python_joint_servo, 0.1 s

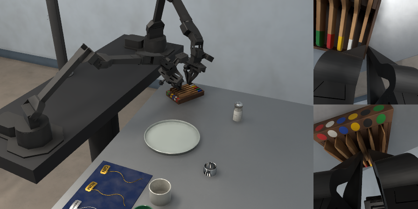R joints 62 53 51 0 46 0, 381 119 47, 25 45 -86, -88 48 0, 10. L joints 32 23 105 14 53 85, 388 217 32, -9 -18 -98, -88 47 0, 3. Camera 1008 -1195 873, -42 74 -53, 88 48 -2
right.servo_j([1.073, 0.925, 0.886, -0.006, 0.795, 0.007])
right.gripper.move(0.010)
left.servo_j([0.559, 0.396, 1.827, 0.253, 0.918, 1.485])
left.gripper.move(0.003)

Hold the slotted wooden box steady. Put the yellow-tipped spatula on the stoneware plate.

right.gripper.move(0.004)
left.gripper.move(0.000)
